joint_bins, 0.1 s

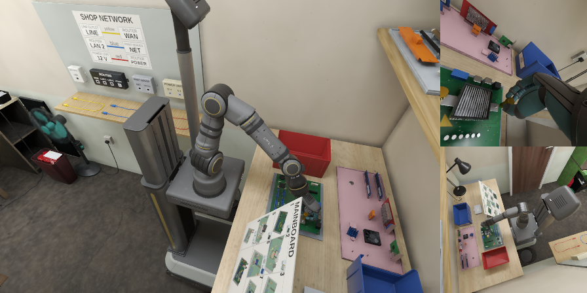R joints -70 7 -76 128 -29 19 52, 458 -60 92, 0 0 -100, 86 -51 0, 10, tips 13 26 104, 20 48 105, 5 49 105. Torso joints 533. Base. Camera 313 -545 839, -25 68 -69, 95 32 -3

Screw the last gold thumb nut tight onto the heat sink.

128 128 128 128 128 128 128 0 128 128 128 128 128 128 128 128 128 128 128 128 128
